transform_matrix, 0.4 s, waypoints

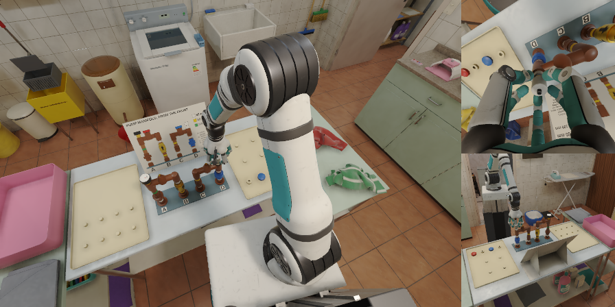R 505 128 236, 0 0 -100, 92 39 0, 36, tips 0 -26 146, 24 -8 147, 15 21 146, -16 21 147, -25 -8 146. Base. Camera 13 173 978, 56 -12 -82, -20 -98 0
matrix: -0.389 0.921 0.003 0.505 0.921 0.389 0.000 0.128 -0.001 0.003 -1.000 0.236; gripper: 0.036; thumb: 0.000 -0.026 0.146; index: 0.024 -0.008 0.147; middle: 0.015 0.021 0.146; ring: -0.016 0.021 0.147; little: -0.025 -0.008 0.146
base: 0.000 0.000 0.000

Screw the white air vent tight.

matrix: -0.945 0.326 0.000 0.504 0.326 0.945 0.001 0.128 0.000 0.001 -1.000 0.236; middle: 0.015 0.020 0.146
